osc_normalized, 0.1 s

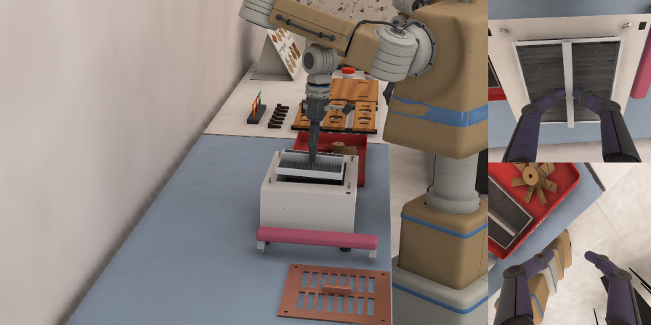R 359 -289 955, 0 0 -100, -17 -99 0, 48, tips 0 -33 146, 0 32 146. L 283 201 945, 1 5 -100, -57 82 3, 6, tips 0 11 145, 0 -12 146. Base. Camera -841 1582 1576, 66 -67 -35, -71 -70 0

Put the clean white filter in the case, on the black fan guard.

[0.000, 0.000, 0.000, 0.000, 0.000, 0.000, 0.23, 0.000, 0.000, 0.000, 0.000, 0.000, 0.000, -0.006, -0.001, -0.011, -0.008, -0.008, 0.000, 1.00, 0.000, 0.000, 0.000, 0.000, 0.000, 0.000, 0.000, 0.000, 0.000]
